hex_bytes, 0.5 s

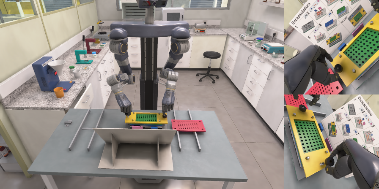R -112 721 940, 0 100 0, 62 0 -78, 14, tips 15 26 124, 15 65 125, 7 45 63, -10 43 56, -22 42 51. L 141 712 940, 0 100 0, 30 1 95, 24, tips 15 -20 124, 16 -74 125, 6 -44 75, -10 -40 66, -21 -39 59. Base. Camera 854, -1 52 85, 100 2 0

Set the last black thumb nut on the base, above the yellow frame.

8517C383D800800800FFF800800800800800800800800800800800800800800800800800800800800800C07800800800800800800800800800800800800800800800800800800
